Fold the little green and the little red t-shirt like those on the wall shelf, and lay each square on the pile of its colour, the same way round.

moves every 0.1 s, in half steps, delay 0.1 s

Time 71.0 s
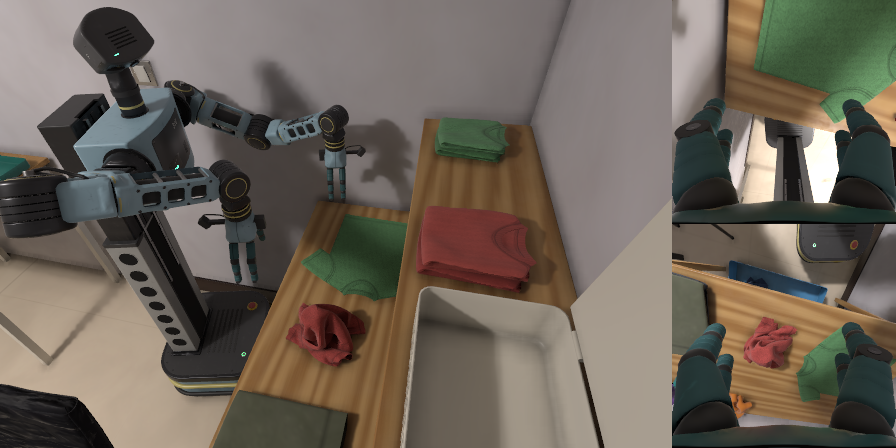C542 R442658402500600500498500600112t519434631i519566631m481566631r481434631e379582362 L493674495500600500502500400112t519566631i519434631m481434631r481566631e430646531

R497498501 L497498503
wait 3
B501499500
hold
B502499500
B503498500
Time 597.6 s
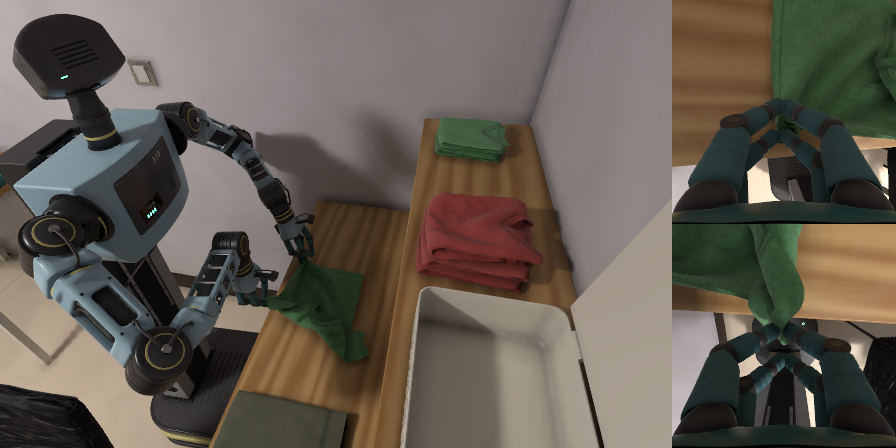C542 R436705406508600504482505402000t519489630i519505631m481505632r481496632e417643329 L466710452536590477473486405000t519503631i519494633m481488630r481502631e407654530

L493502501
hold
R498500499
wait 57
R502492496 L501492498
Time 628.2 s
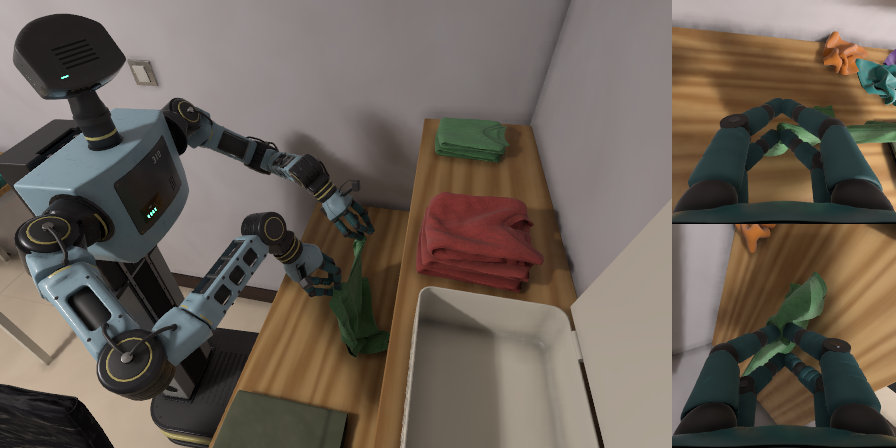C542 R487667386553585504420552470000t517489630i519505631m481505632r481496632e417631320 L509669430564569467470484406000t519503631i519494633m481488630r481502631e430656508

R412578536503500519500 L420588533506502516500e450514544
R407578538504498521500 L419586535505502518500
R406576540506498522500 L421582537506502520500
R405574544507498525500 L420578539506502520500
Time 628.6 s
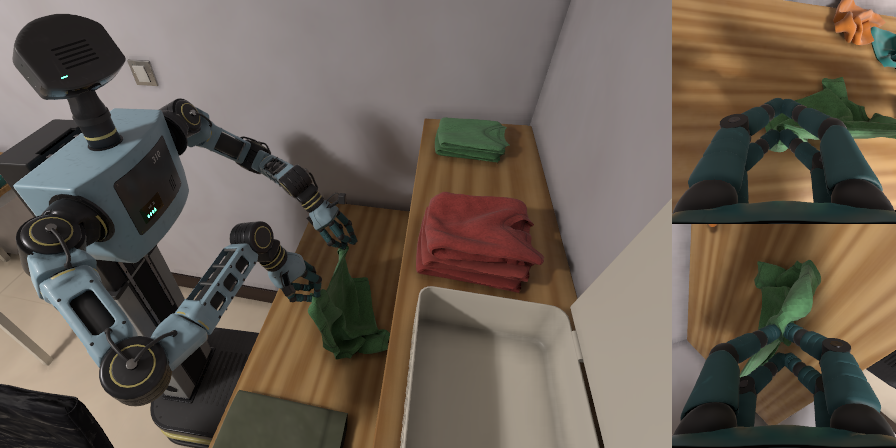C542 R473680392544590506415544471000t517489630i519505631m481505632r481496632e414637320 L496684436557576469470484406000t519503631i519494633m481488630r481502631e421658516

R411566544506498522500 L422570538506502520500
R436546533504498517500 L442550527
R464524517 L467526516
hold
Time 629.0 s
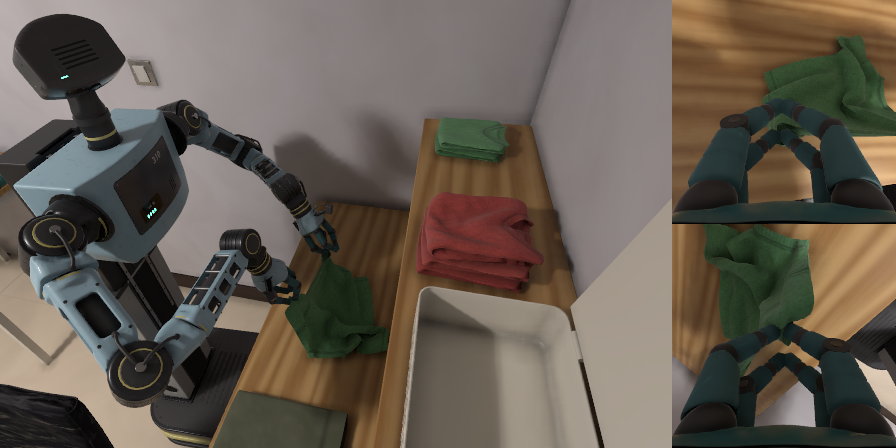C542 R459690398534594509411535471000t517489630i519505631m481505632r481496632e413642323 L485695441550582470471484406000t519503631i519494633m481488630r481502631e415658521

hold
hold
hold
hold
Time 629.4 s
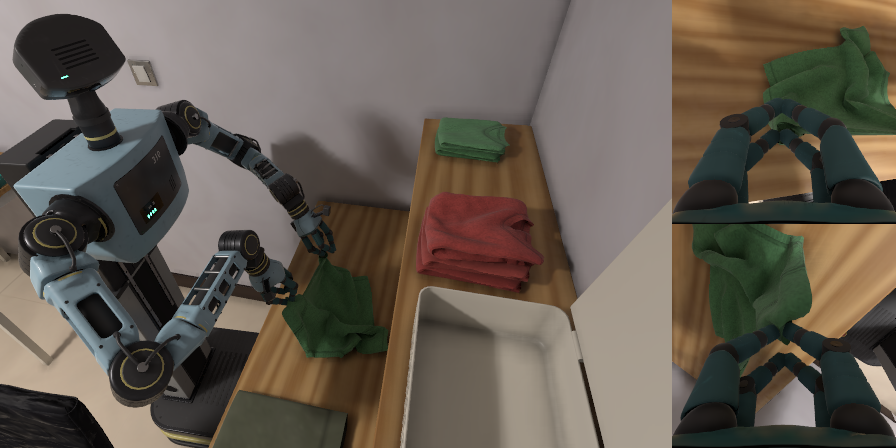C542 R459691399532594509410534471000t517489630i519505631m481505632r481496632e412642323 L484696442549582471471484406000t519503631i519494633m481488630r481502631e415658521

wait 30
R488508508498496504500 L490506509501498503500
R478518516497490507500 L479516517505496504500
R464536528494484513500 L466530533508494508500e484490521
R453548538493478517500 L455540544509494508500
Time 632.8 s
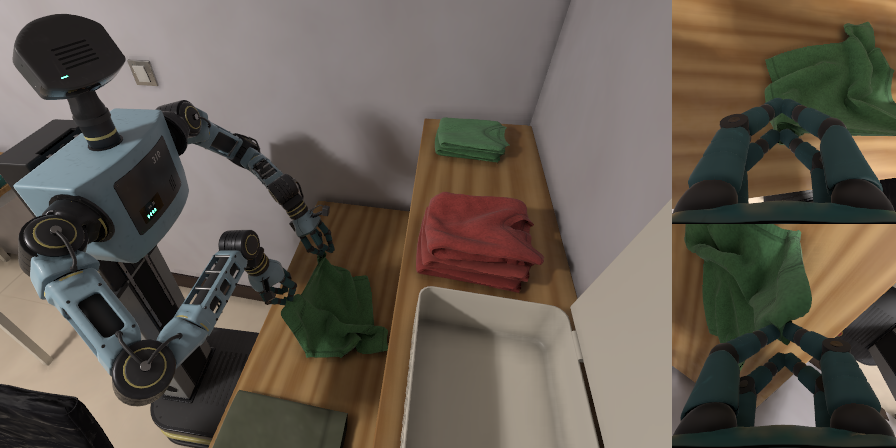C542 R456694401529595509411530466000t517489630i519505631m481505632r481496632e413643324 L481698444548584473473485405000t519503631i519494633m481488630r481502631e413658523

R447554542492474518500 L449544548510492511500
R446554544492472518500 L447544547510492511500
R448550540493470517500t501526485 L451542542510492511500
R449548537493470517500 L455538537509492508500
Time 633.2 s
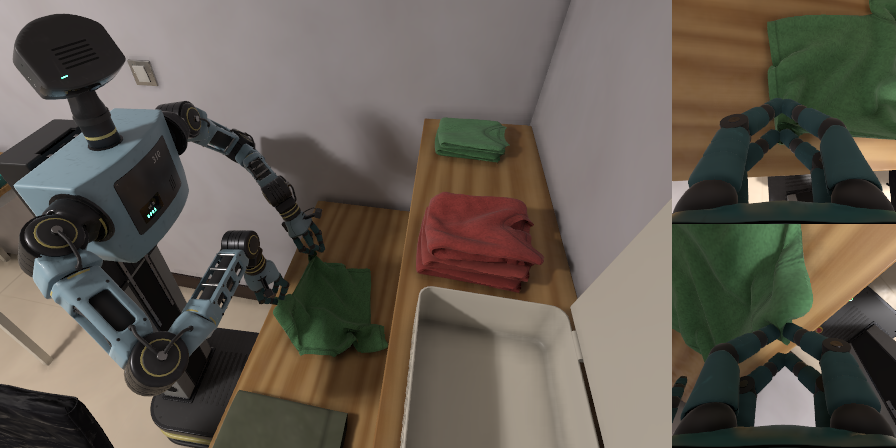C542 R447703408517598508415519451000t518489630i519505631m481505632r481496632e415647331 L473706452543588480478489403000t519503631i519494633m481488630r481502631e408655528

R451544533494470515500 L459534534509492508500
R455540528494472513500 L460532531509492508500
R463532525495476511500 L467526525508492508500
R472524519499482508500 L475518517507494505500
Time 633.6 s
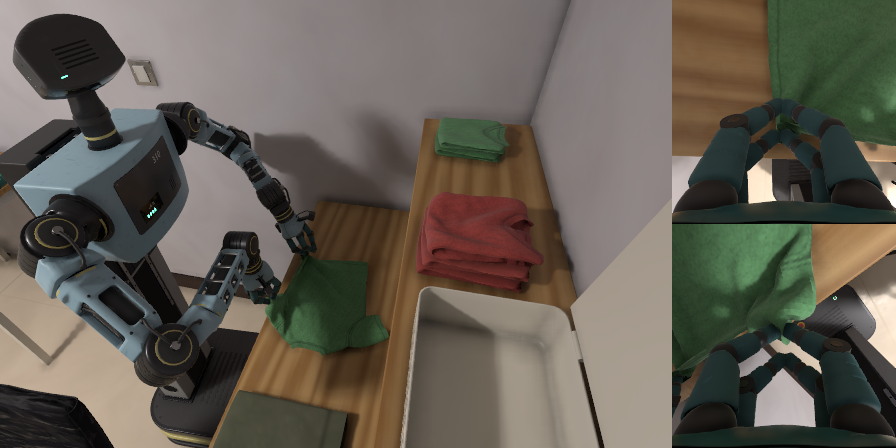C542 R439710413508599506423510437000t518489630i519505631m481505632r481496632e417650336 L466712458540591486483493402000t519503631i519494633m481488630r481502631e404654530

R483514510 L484510511
R489506504499494502500
hold
hold
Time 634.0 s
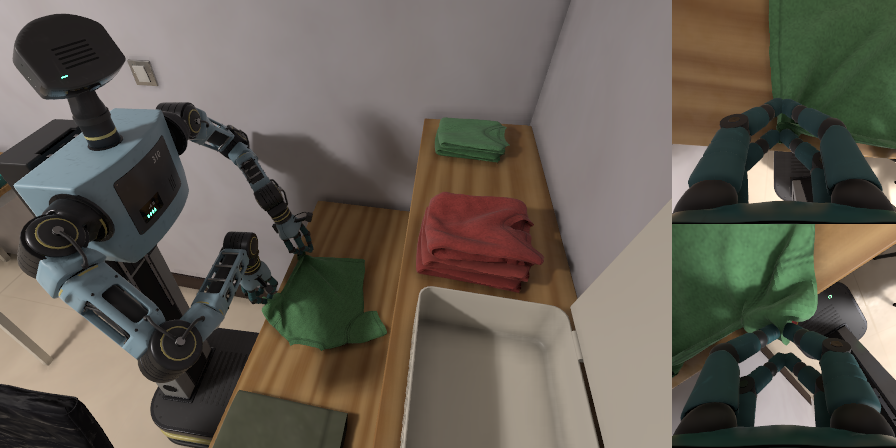C542 R437712415506600506426508433000t518489630i519505631m481505632r481496632e417650337 L465713459539591488485494401000t519503631i519494633m481488630r481502631e404654531

hold
hold
hold
R499500497 L499498497
hold
hold
hold
L498500499
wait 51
R503492499499496502500 L500496500
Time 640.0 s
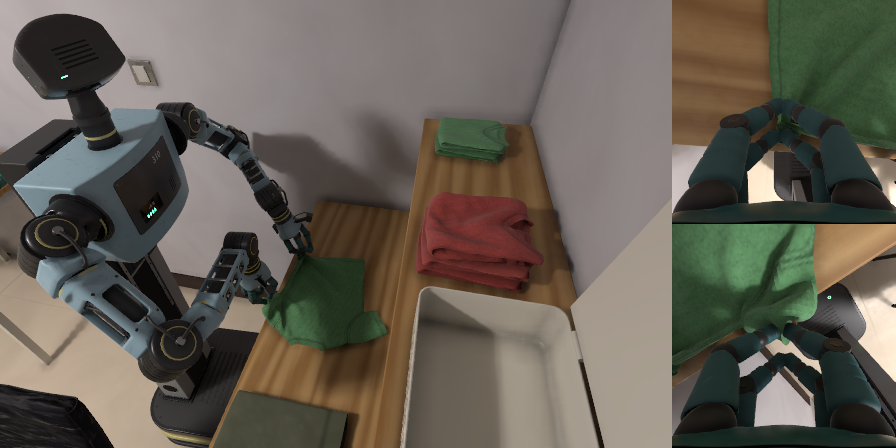C542 R437712414505600506426508433000t518489630i519505631m481505632r481496632e417650337 L465713459539591488485494401000t519503631i519494633m481488630r481502631e404655530

R508482497499490506500e515484500 L501494498501500503500
R515472496498482510500 L503492499500500504500
R522464494497474512500 L504490500502500505500
R528462495499470513500 L506490501502500505500
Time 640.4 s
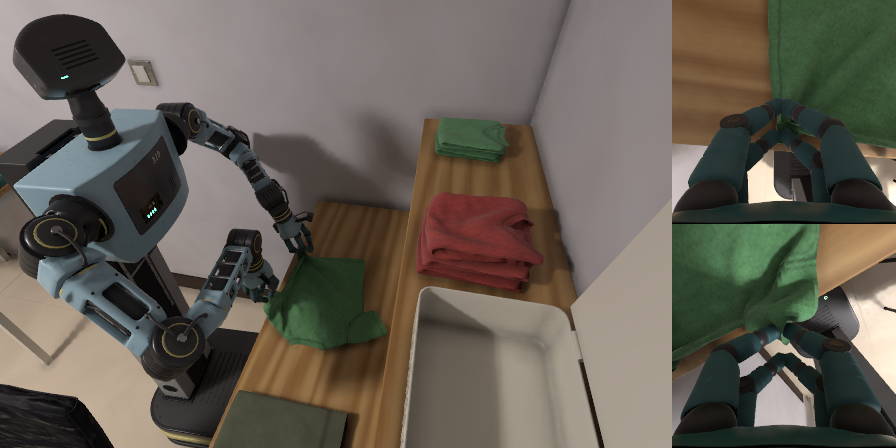C542 R440709414501600505432504427000t518489630i519505631m481505632r481496632e420647338 L465712459537592489485494401000t519503631i519494633m481488630r481502631e405655530

R531462494501468513500 L506490501501500507500
R534470493503468512500 L507492499501500507500
R536476492503468512500 L507492499503500508500e518498493
R542482490506468511500 L510494498503500508500
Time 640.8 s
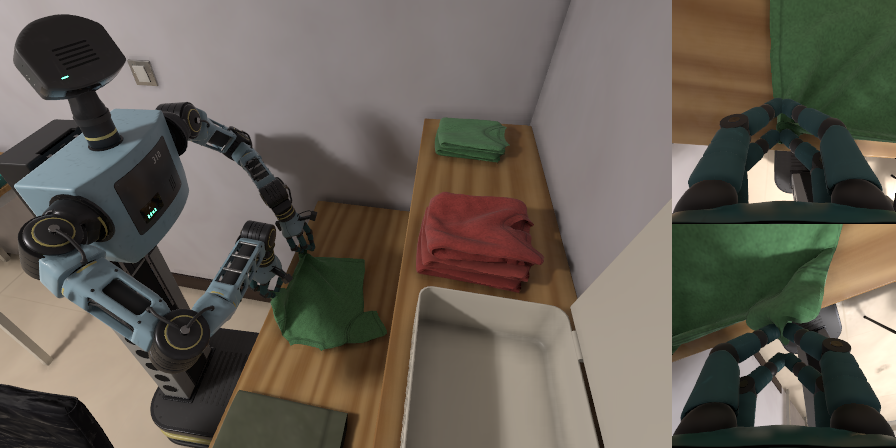C542 R445703413492600505447500415000t518489630i519505631m481505632r481496632e423643339 L467711459534594490485494401000t519503631i519494633m481488630r481502631e407655529

R546484489506468511500 L512496498503500508500
R547486488506468511500 L512498498501500507500
R547490488506468511500 L513498499501500507500
R547496488506466511500 L512498498501500507500
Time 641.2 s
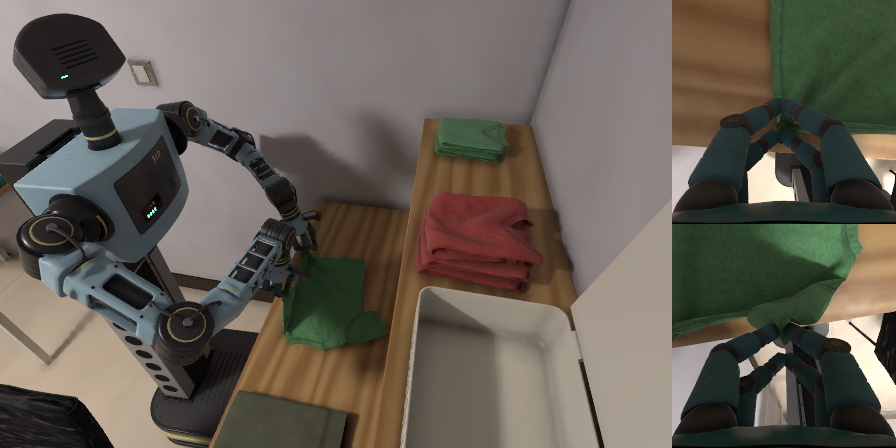C542 R453701411484598506463499407000t518489630i519505631m481505632r481496632e426640341 L469711459529595491485495401000t519503631i519494633m481488630r481502631e410655527

R547502488506466511500 L513500499501500507500
R547510488504466511500 L514502497501498507500
R544516489503466512500 L513504499
R542520490502468512500 L512504498502498505500
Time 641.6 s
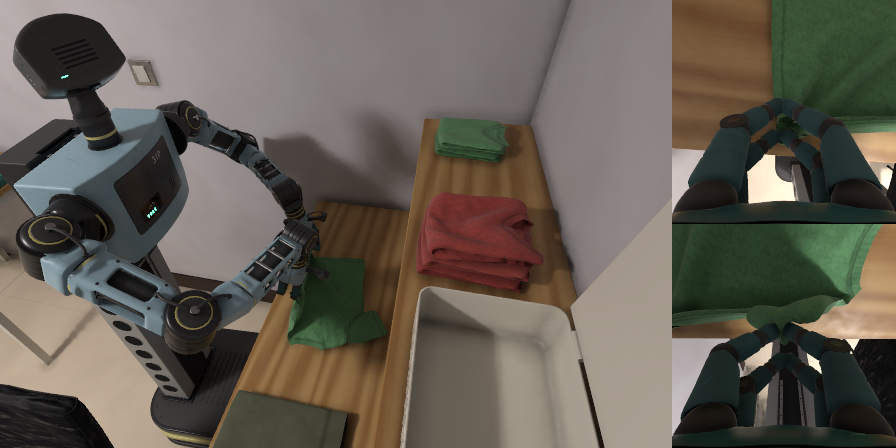C542 R461703409475597504483500402000t519490630i519505631m481505632r481496632e429638347 L472711459525596492486495401000t519503631i519494633m481488630r481502631e412656525

R540520489502470512500 L512506498500498504500
R534522491500474509500 L510506498500498504500
R532526492500476509500 L509508500500500504500
R527530492500478509500 L509508500502500505500
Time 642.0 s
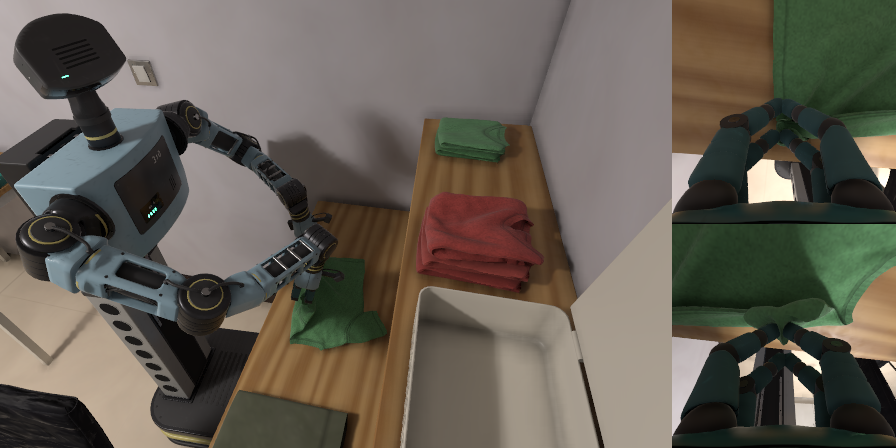C542 R468707408468595500499500400000t519490630i519505631m481505632r481496632e431637356 L474712459522597492487495401000t519503631i519494633m481488630r481502631e413657523

R525530493500480509500 L509510500
R519526495499484506500 L507508499501500503500
R512520497498490504500 L504506500501500503500
hold
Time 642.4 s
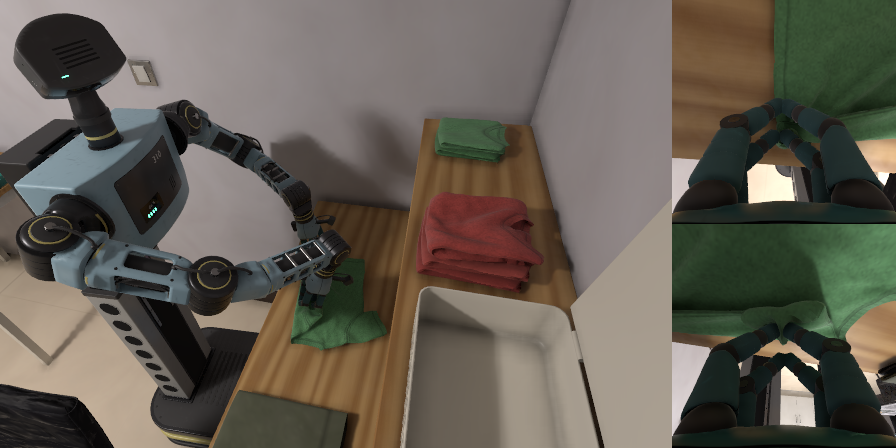C542 R471711407463593497509500400000t519490630i519505631m481505632r481496632e432637366 L475714459520598493487495401000t519503631i519494633m481488630r481502631e415658522

R501504498
R499500497501498498500
hold
hold
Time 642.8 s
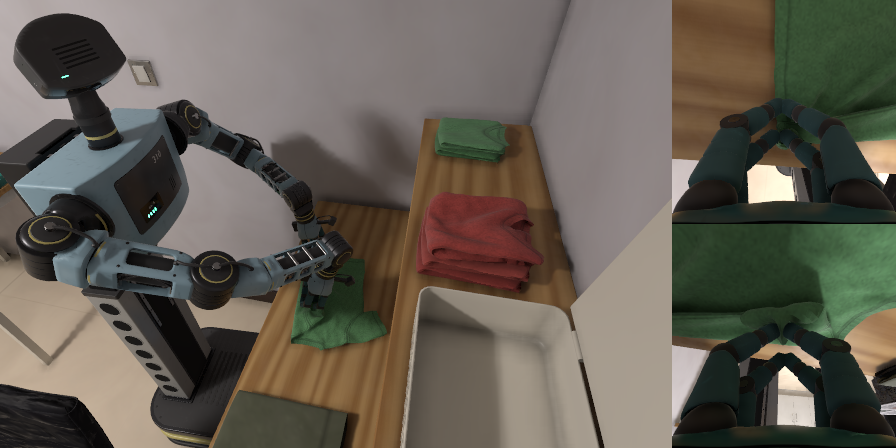C542 R472712407463593496510500401000t519490630i519505631m481505632r481496632e432637368 L475714459520598493487496401000t519503631i519494633m481488630r481502631e415658521

hold
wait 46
R490488498500502500500
R481476498500504500500
R472464499500508500500
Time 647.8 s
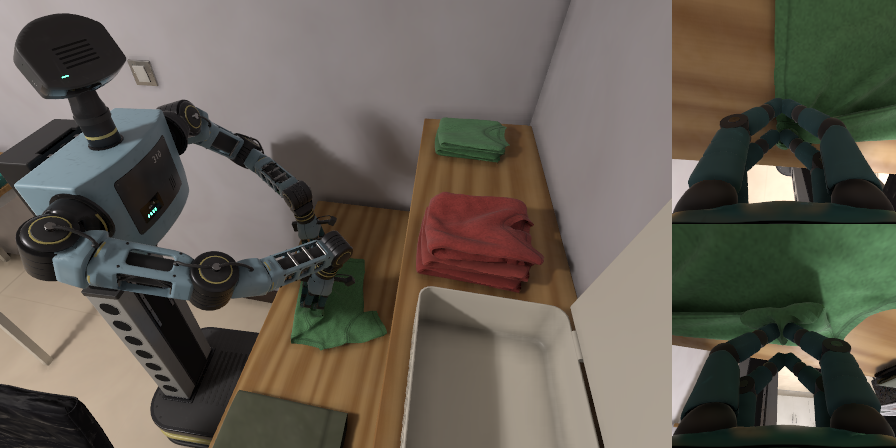C542 R471711407463593496510500400000t519490630i519505631m481505632r481496632e432637365 L475714459520598493487496401000t519503631i519494633m481488630r481502631e415658521

R464462497500510500500 L497498497
R458468497501510503500
R456478496500510504500 L497500497
R460488498499510506500
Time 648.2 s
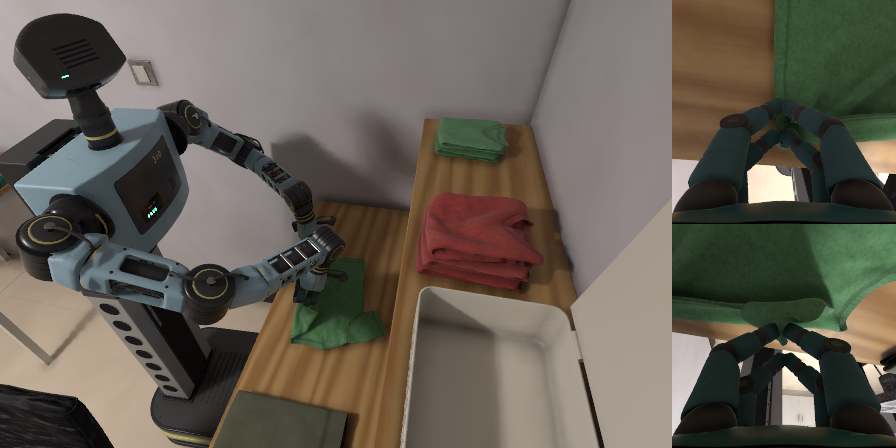C542 R466706407463593498504500400000t519490630i519505631m481505632r481496632e431637356 L475714459520598493487496401000t519503631i519494633m481488630r481502631e415658521

R467494496499508508500 L497500497
R482504497500506509500
R494512498
R506524496501502507500 L499498497
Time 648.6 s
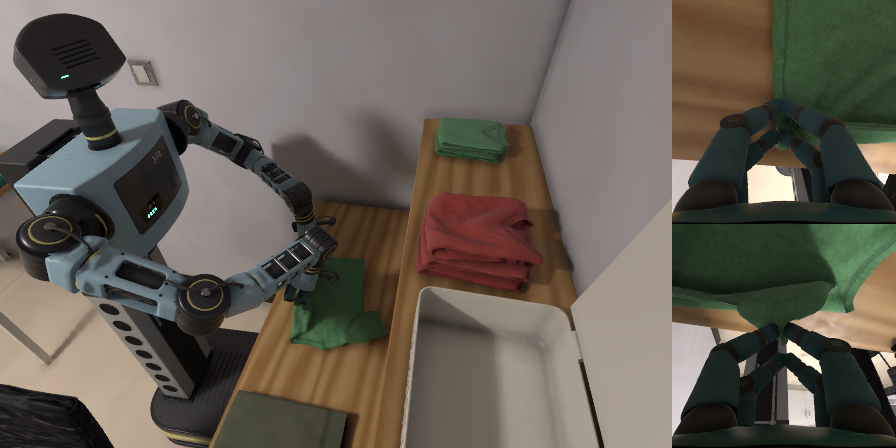C542 R461705407459591500500500400000t519490630i519505631m481505632r481496632e431638354 L475714459520598493487496401000t519503631i519494633m481488630r481502631e415658521

R511532496 L499498497
R511532496500500504500
R508528497
hold
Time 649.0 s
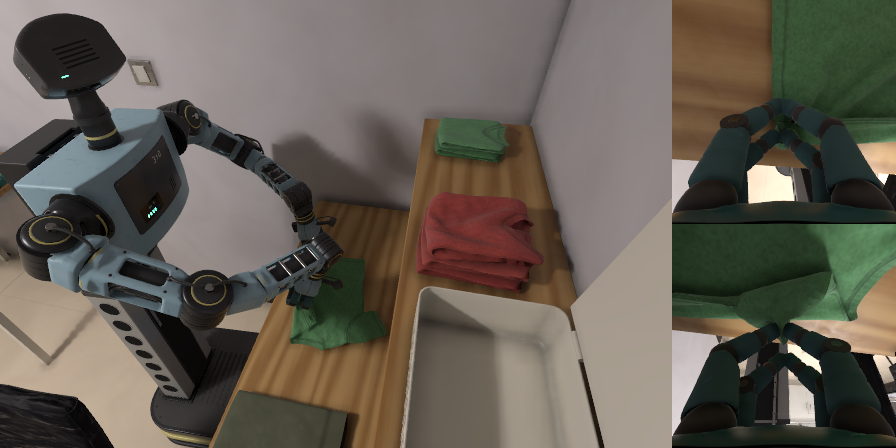C542 R463710406456590500499500400000t519490630i519505631m481505632r481496632e431640359 L475714459520598493487496401000t519503631i519494633m481488630r481502631e415658521

R502508496 L496498498
hold
hold
hold
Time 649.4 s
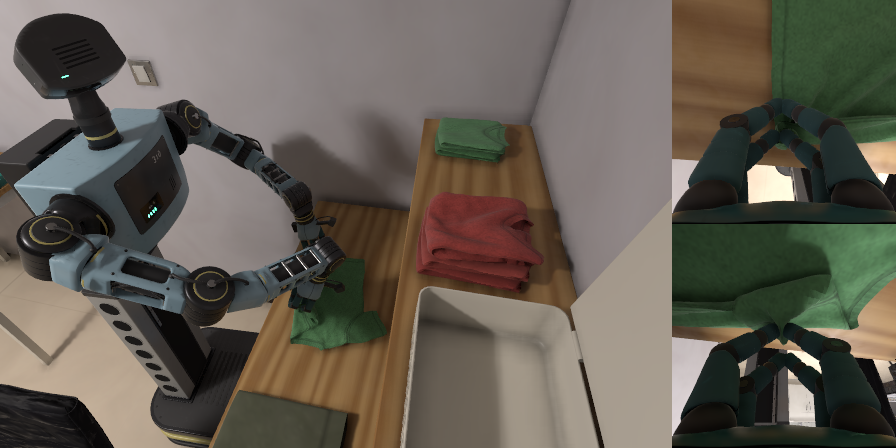C542 R464712406456590500500500400000t519490630i519505631m481505632r481496632e431640360 L475714459520598493487496401000t519503631i519494633m481488630r481502631e415658521

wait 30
R488488502499502497500 L496496498
R477478503501506494500 L492494499499500497500
R460464507500512489500 L486490498
R444456508500518485500 L481486498500500496500
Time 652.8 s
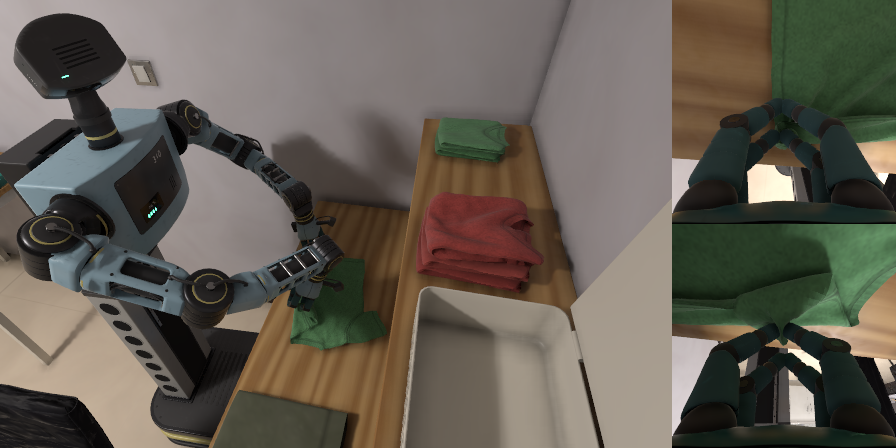C542 R462710407458591501498500400000t519490630i519505631m481505632r481496632e430640354 L475714459520598493487495401000t519503631i519494633m481488630r481502631e414658522

R434456511499524482500 L478484499500500496500
R432464512497526481500 L478486499500500496500
R434478513496528483500 L480490500500500496500
R435490513495530482500 L483494499498500495500
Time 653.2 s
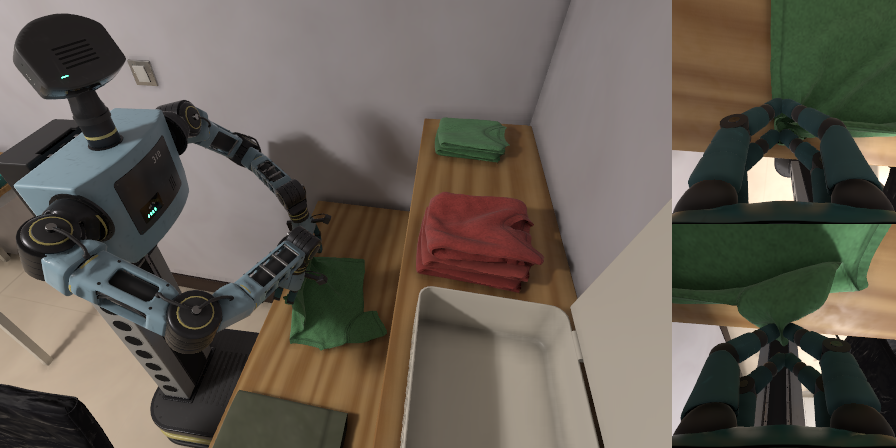C542 R452703409469595505484500401000t518490630i519505631m481505632r481496632e427640342 L471712458523597493487495401000t519503631i519494633m481488630r481502631e412657524

R437498514495532482500 L483496499498500495500
R439502515495534481500 L482496501
R445504516495532482500 L483496499500500496500
R452506514496530485500 L485498500
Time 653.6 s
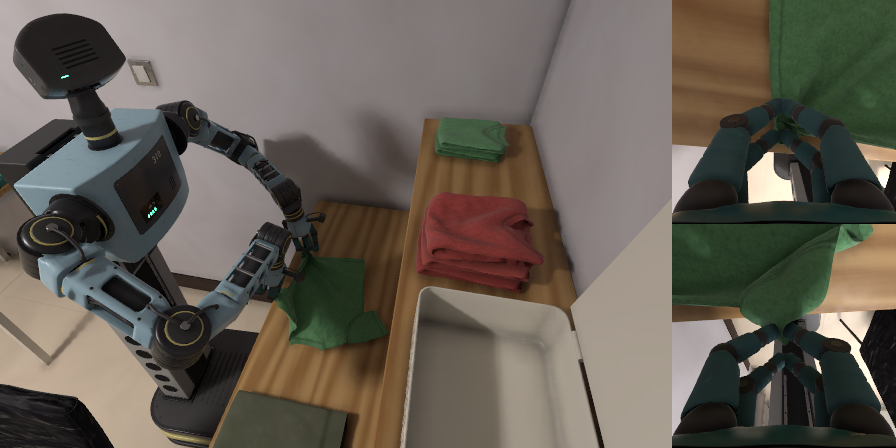C542 R442703411482598506466500406000t518490630i519505631m481505632r481496632e423641337 L469711459525596492487495401000t519503631i519494633m481488630r481502631e410656526

R462510512496524489500e487520499
R470514509497520492500 L494500499
R480516506496514494500 L494500498
R486516503497510497500
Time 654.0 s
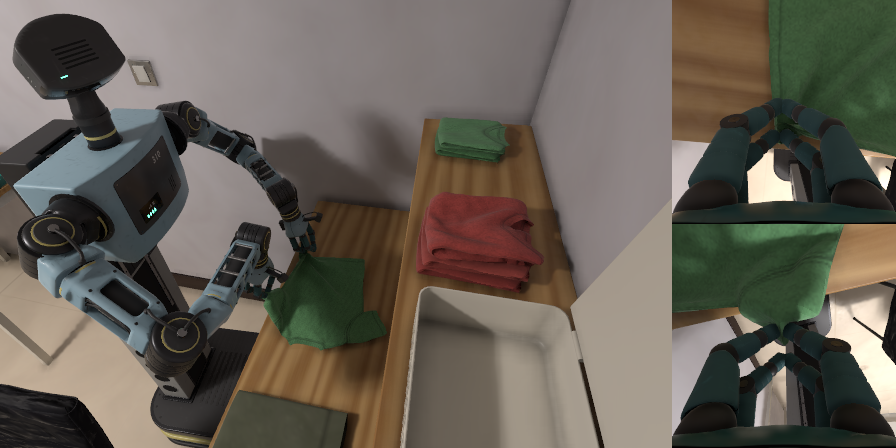C542 R437705413489599506453500412000t518490630i519505631m481505632r481496632e421644337 L468711459527596492487495401000t519503631i519494633m481488630r481502631e410657526

R491510500497506497500
hold
hold
R498500499
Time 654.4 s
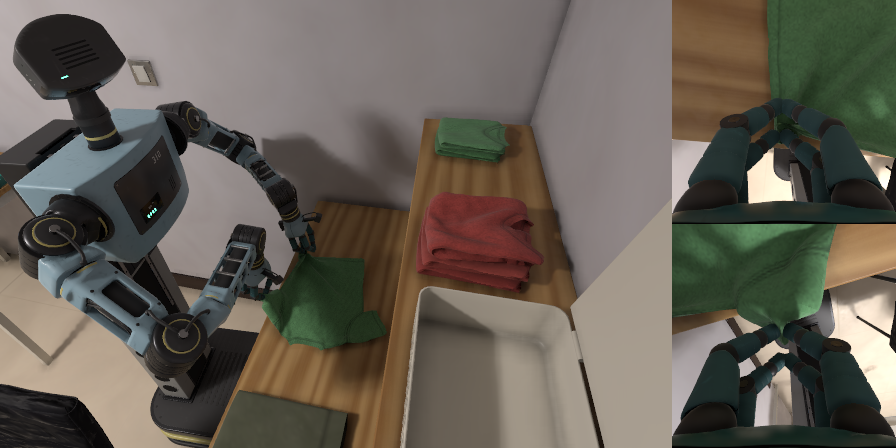C542 R435707414491599505450500413000t518490630i519505631m481505632r481496632e421645337 L467711458526596492487495401000t519503631i519494633m481488630r481502631e410657526

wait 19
R503496499502500501500
R511492496505498504500 L500498500
R520486494507496509500 L502498501
R528484490507492514500 L506496501501500503500
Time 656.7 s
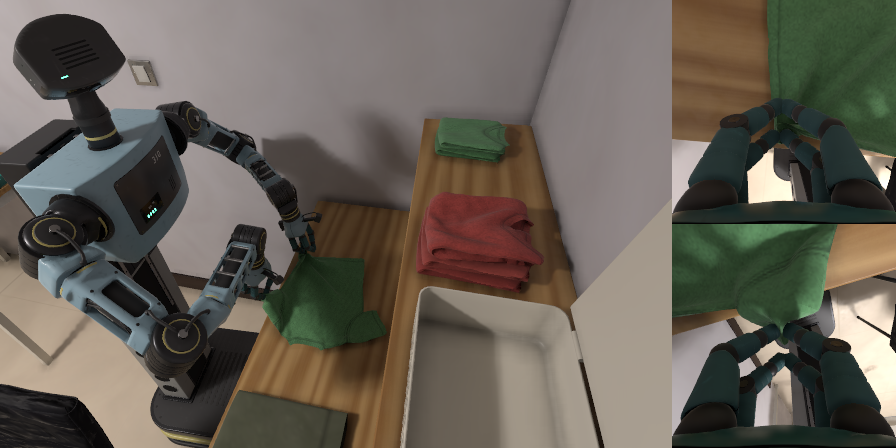C542 R437706413490599506451500413000t518490630i519505631m481505632r481496632e421645337 L467711458526596492487495401000t519503631i519494633m481488630r481502631e410657526

R535484489508492517500 L507496499
R540484489510490517500 L509498500
R541490487508490517500 L509498500501500503500
R542494488509490515500 L509500500
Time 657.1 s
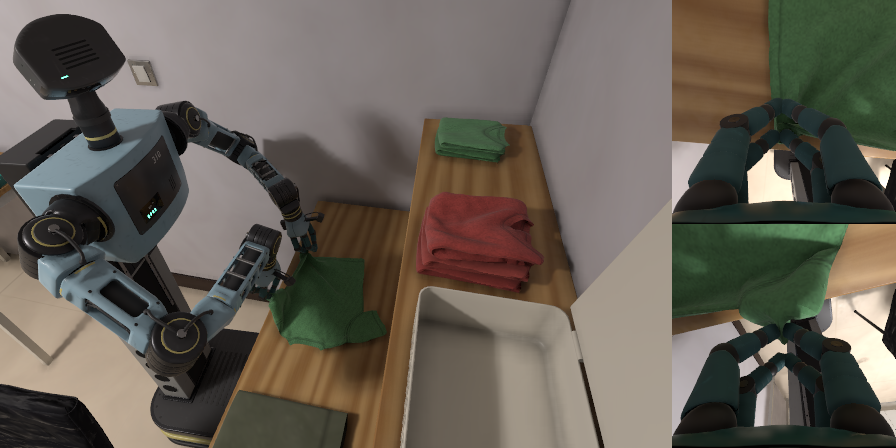C542 R443703412479597510455500411000t518490630i519505631m481505632r481496632e422643337 L469711458525596492487495401000t519503631i519494633m481488630r481502631e411657525

R542498488507490514500 L509500500500500504500
R545500491507490514500 L512500498
R545502491507490514500 L512500498500500504500
R543504490506490511500 L512502498
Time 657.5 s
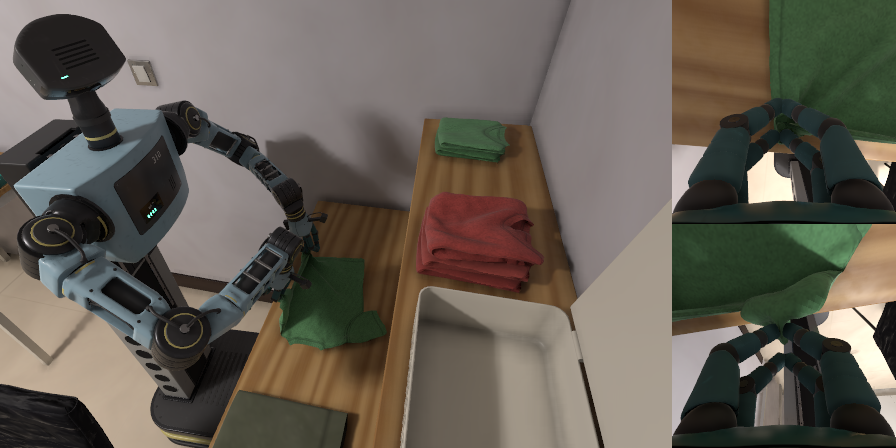C542 R450703410470595512461500408000t518490630i519505631m481505632r481496632e425642341 L471711458523597492487495401000t519503631i519494633m481488630r481502631e412657524

R543510490506490511500 L512504498501500503500
R543518490506490511500 L512506498503500503500
R543526490505490513500 L513510499502500505500
R541530492503490512500 L511512500e516500489
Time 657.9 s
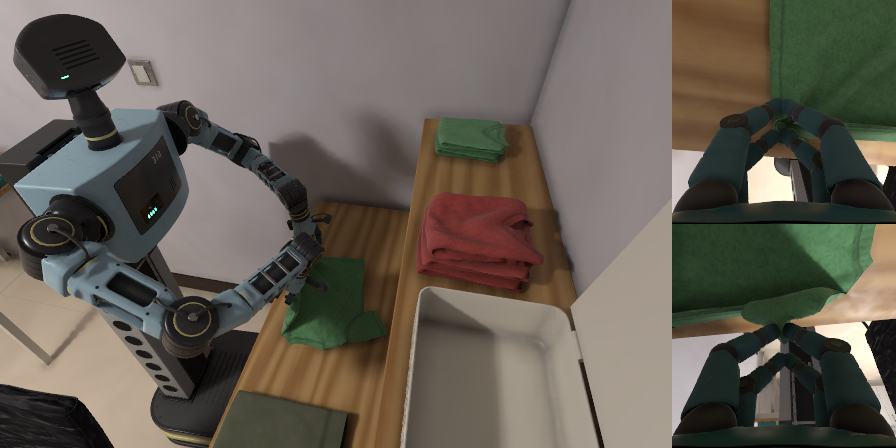C542 R458705409462591514466500406000t518490630i519505631m481505632r481496632e427642347 L473712458521598493487496401000t519503631i519494633m481488630r481502631e414658522

R534530493503490508500 L509512500500500504500
R524524495502492505500 L506508501
R512514497 L503504499
hold
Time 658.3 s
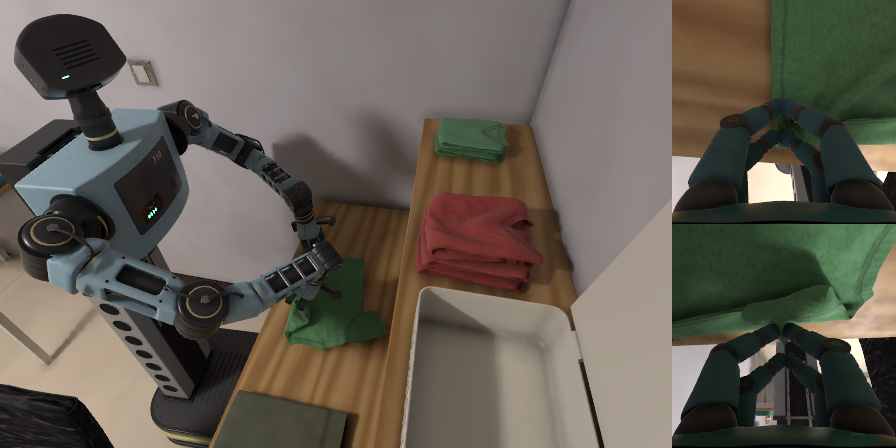C542 R463710408455589513471500404000t518490630i519505631m481505632r481496632e429642355 L475714459518598493488496401000t519503631i519494633m481488630r481502631e416658521

hold
hold
hold
hold
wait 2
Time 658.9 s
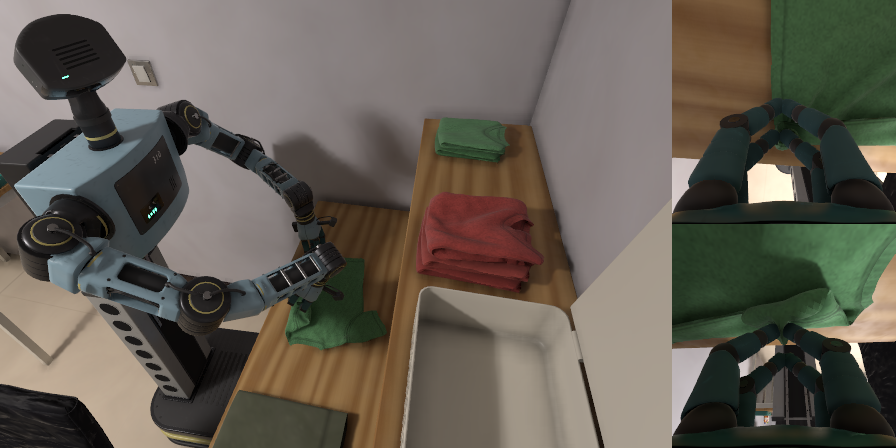C542 R464711408456589513472500404000t518490630i519505631m481505632r481496632e429641355 L475714458518598493488496401000t519503631i519494633m481488630r481502631e416658521

R499498497502500501500
hold
hold
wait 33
R496502498498498495500 L498500499
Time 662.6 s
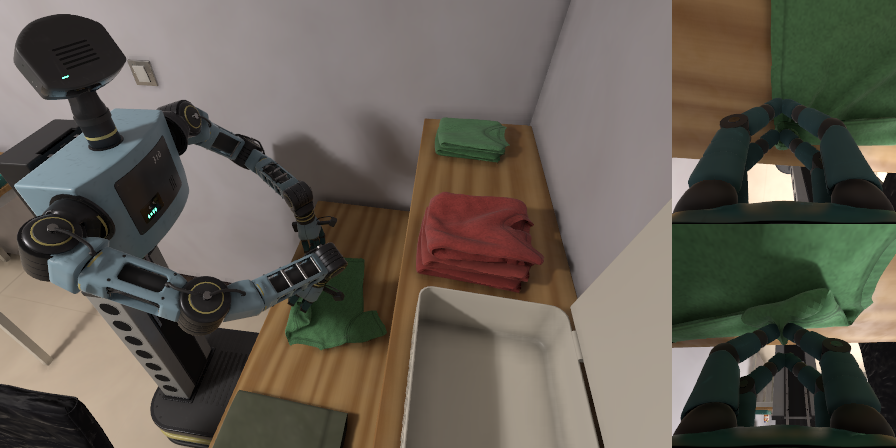C542 R464711408455588513472500404000t518490630i519505631m481505632r481496632e429641355 L475714458518598493488496401000t519503631i519494633m481488630r481502631e416658521

R496506498496496485500 L498502499
R496510498491494474500 L500504500501500498500
R494514498491494466500 L501504498
R494516499491494461500 L501504498
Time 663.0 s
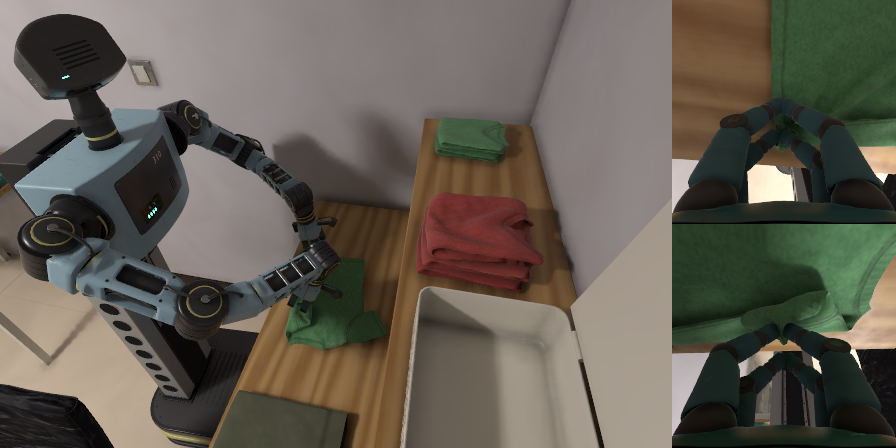C542 R464712407466594509475500403000t518490630i519505631m481505632r481496632e429642352 L475715459519598494488496401000t519503631i519494633m481488630r481502631e416658521

R494518499490492458500 L501504498499500497500
R494516499492494464500 L500504500
R496512498495494472500t500525486m500463471r500537469 Lt500474482i500541467r500465471
Rt500519490i500472480m500472480r500528479 Lt500483488i500531477m500527484r500475481
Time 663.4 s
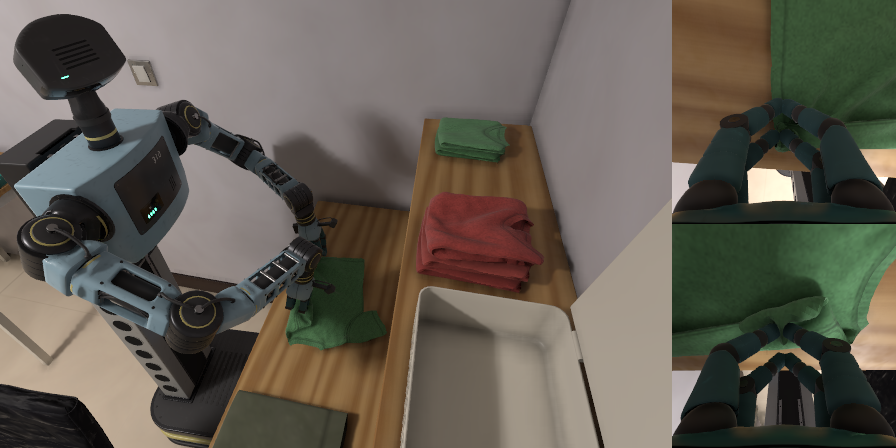C542 R464715407487599503478500402000t518490630i519505631m481505632r481496632e427642346 L476716459520598493488496401000t519503631i519494633m481488630r481502631e415658521

R498502499499498493500t500506497i500492493m500492493r500507493 L498500499t500501497i500508493m500509496r500497495
Rt500496501i500508499m500508499r500491499 Lt500514500i500489498m500494501r500514500
Rt500495502i500509500m500509500r500490500 Lt500514501i500486499m500492501r500517500
Rt500494502i500509501r500491501 Lt500511501m500489502r500517500
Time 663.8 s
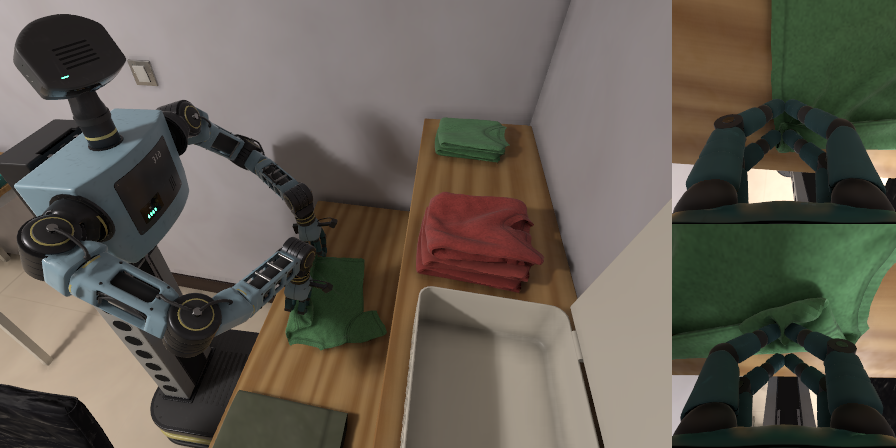C542 R464716407490599502479500402007t518487631i519511630m481510630r481490630e427642345 L476716459520598493488496401010t519514631i519488631m481486630r481512631e415658520

Ri500505501 Lm500494501r500508500
Rt500499500i500502500 Lm500498500r500502500
Li500499500
R498498499499500497500
R496498498500500496500
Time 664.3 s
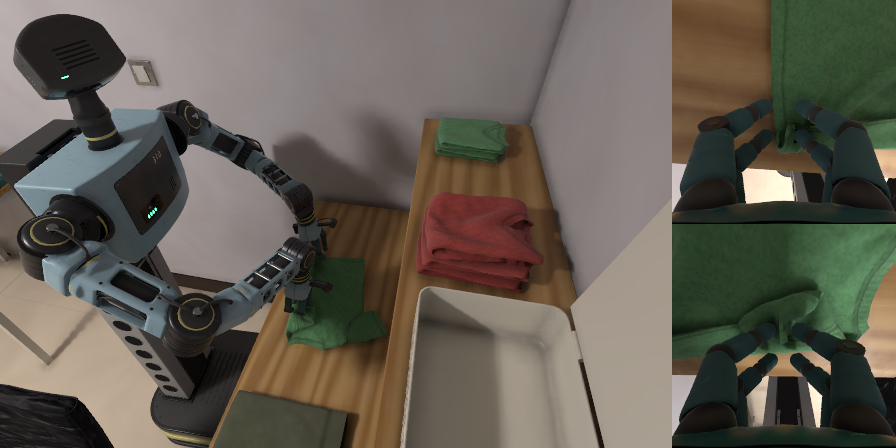C542 R464716407490599502479500402015t518484631i519515631m481515631r481485631e427642345 L476716459520598493488496401022t519519631i519481631m481481631r481520631e415658520

R496498498498500495500
R496498498499500493500
R496500498498500488500
R496502500496498483500 L501498498
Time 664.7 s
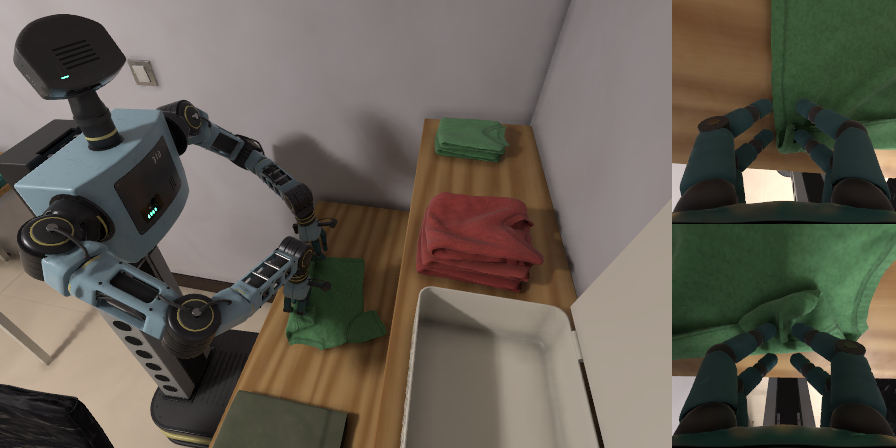C542 R464716407494600501479500402015t518484631i519515631m481515631r481485631e426641344 L476716459520598493488496401022t519519631i519481631m481481631r481519631e415658521

R493504501494496473500
R492504503493494466500 L501496498
R492502503493494462500 L498494499501500498500
R492502503494492465500 L498488499
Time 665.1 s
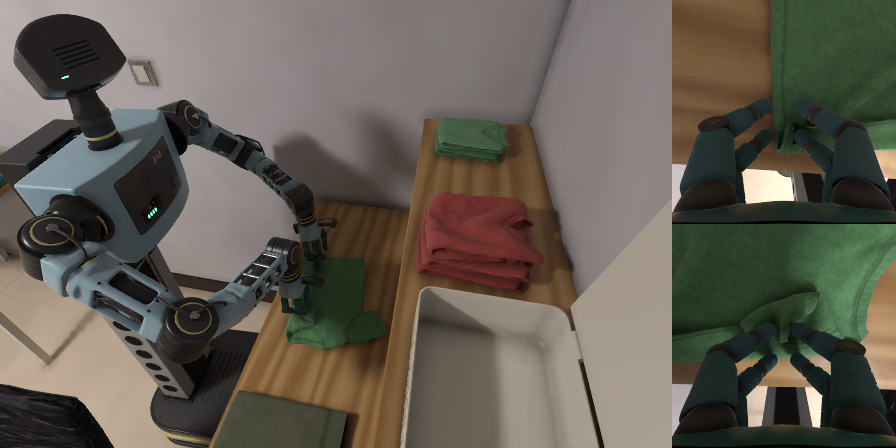C542 R463716408512599498482500402015t518484631i519515631m481515631r481485631e426641342 L476715458520598493487496401022t519519631i519481631m481481631r481519631e416659520

R498502504496492470500 L498482499500500496500
R507500503498490475500 L500476500498500495500
R517498501497490481500 L499472502499500493500
R527498499498490484500 L499470502499500493500
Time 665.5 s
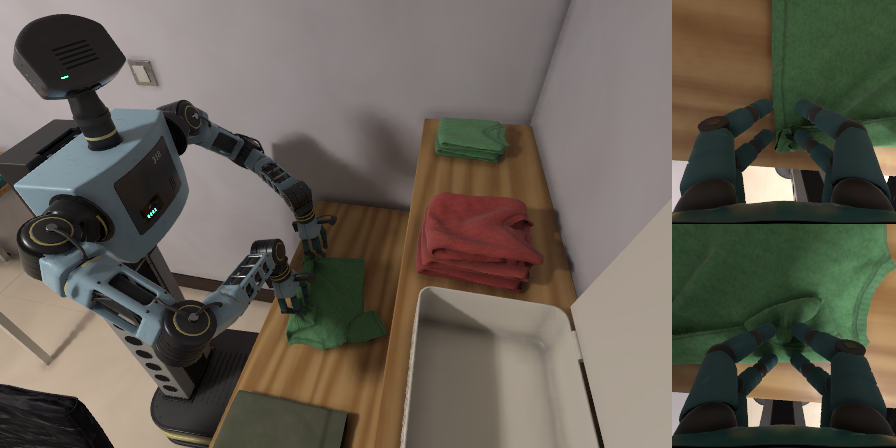C542 R465717408527596496487500401015t518484631i519515631m481515631r481485631e425642341 L476712459522597493487495401022t519519631i519481631m481481631r481519631e415658522

R534498497499490487500 L500470500499500493500
R538498497498490488500 L500472500499500493500t500502500i500498500m500498500r500502500
R541498496500490491500 L502476501499500493500
R540498498499492493500 L503478499497500492500
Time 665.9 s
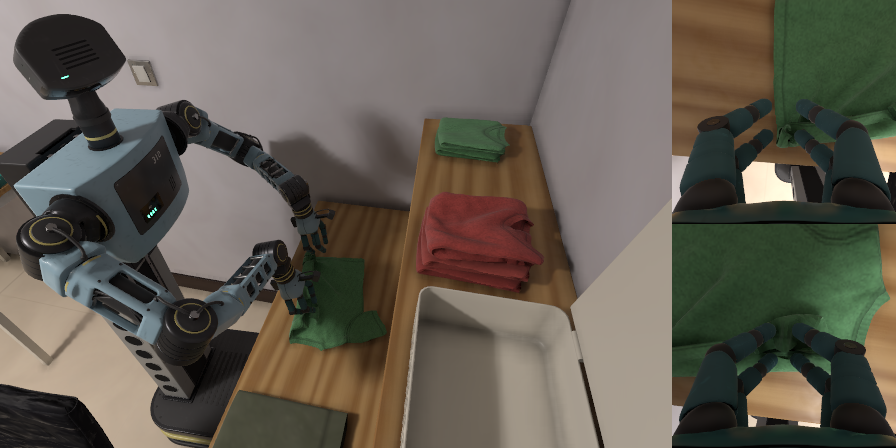C542 R471716408534594497493500400015t518484631i519515631m481515631r481485631e426641342 L477707459527596492487495401024t519520631i519480631m481480631r481521631e415657523

R540498498501494494500 L504480500497500492500
R542498499500494496500 L504482500497500492500
R545498498500494496500 L506482501499500493500
R545498498500494496500 L507482499499500493500
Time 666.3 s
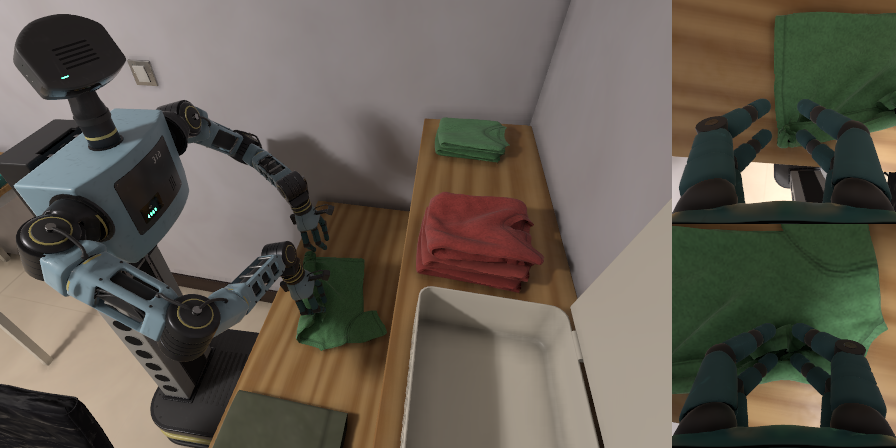C542 R479716408536593498496500400015t518484631i519515631m481515631r481485631e427640344 L478704459531595490487494401026t519521631i519479631m481479631r481521631e414656525

R543498497502494496500 L508482497499500493500
R538498497501494498500 L510482498498500490500
R535494495501494498500 L510484498498500490500
R530490496501494498500 L509484500498500490500
